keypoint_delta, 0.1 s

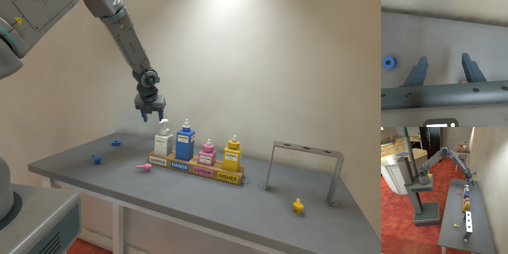R -139 223 919, 7 83 55, 99 0 -13, 58. Base. Camera 367, 2 26 97, 100 -8 0

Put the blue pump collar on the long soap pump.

R450518503496487516497488522
